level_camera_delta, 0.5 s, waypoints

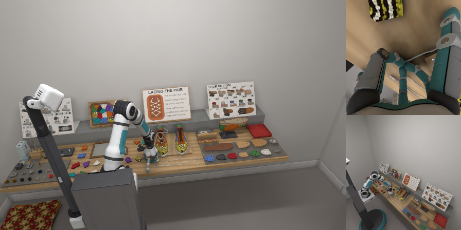R -220 1199 1269, 0 100 0, 99 0 12, 4, tips 0 -9 132, 106 -34 136, 6 8 133, -7 8 133, -106 -34 135. Base. Camera 1203, -3 53 85, 100 5 0

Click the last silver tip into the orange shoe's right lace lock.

R500477500500500500496t500502499i492502505m498498498r502498498l506502505 B500500500
